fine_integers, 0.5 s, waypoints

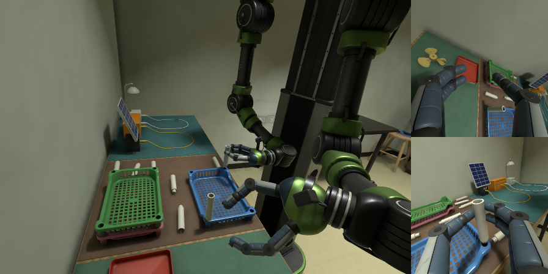R 267 -45 128, 64 -77 -4, -77 -64 -6, 14, tips 0 -16 144, 12 15 146, -12 16 146. L 559 356 258, 75 -48 -45, -24 -83 50, 46, tips 0 32 145, 12 -31 147, -12 -31 147. Base. Camera 752 547 538, -48 -77 -42, -87 50 7
26655,-4465,12782,17285,-8664,17119,1400,0,-1556,14411,1152,1489,14624,-1152,1619,14644,55903,35607,25813,22750,224,11706,4553,0,3156,14528,1151,-3107,14683,-1152,-3107,14683,0,0,0

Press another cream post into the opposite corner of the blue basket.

26810,-4487,11550,17402,-8718,17022,0,0,666,13395,1152,-590,13639,-1151,-480,13744,55907,35619,25813,22755,223,11705,4592,0,3181,14532,1151,-3095,14708,-1152,-3095,14708,11,1,0
